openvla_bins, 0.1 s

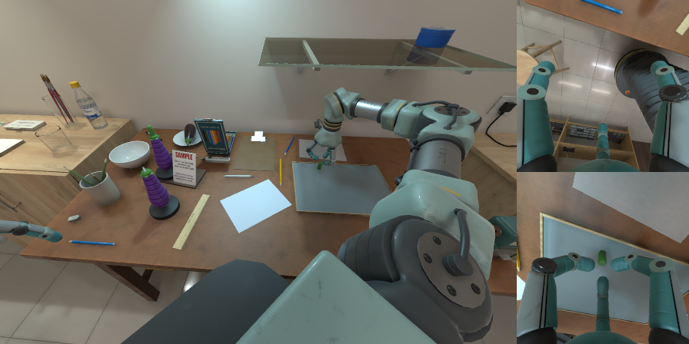R 256 -47 774, 0 73 69, 97 17 -18, 26, tips 0 -21 133, 18 11 133, -18 10 133. L -451 160 325, 0 73 68, 75 -45 48, 142, tips 0 82 147, 71 -41 147, -71 -41 147. Base. Head -41 43. Camera 550, 0 -73 -69

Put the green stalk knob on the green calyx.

128 130 130 128 128 128 48 128 128 128 128 128 128 128 128 128 128 128 128 128 128 128 255 128 128 128 128 128 128 128 128 128 128 128 128 128 128
